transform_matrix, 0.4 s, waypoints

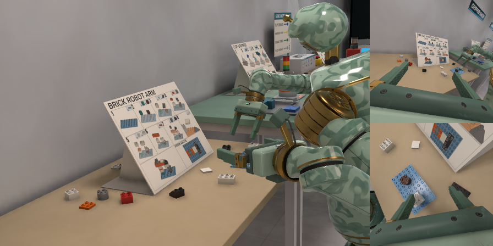R 498 -185 837, 18 47 -86, 93 -36 0, 85. L 268 391 972, 83 -56 -7, -56 -83 0, 110. Base. Camera -26 1174 1230, 47 -85 -23, -88 -48 -5
right matrix: 0.312 0.933 0.181 0.498 0.805 -0.361 0.470 -0.185 0.504 -0.001 -0.864 0.837; gripper: 0.085
left matrix: 0.059 -0.557 0.829 0.268 -0.038 -0.831 -0.555 0.391 0.998 0.002 -0.070 0.972; gripper: 0.110
base: 0.000 0.000 0.000

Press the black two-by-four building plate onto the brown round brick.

right matrix: 0.593 0.706 0.387 0.539 0.593 -0.708 0.384 -0.200 0.545 0.002 -0.839 0.835
base: 0.000 0.000 -0.001
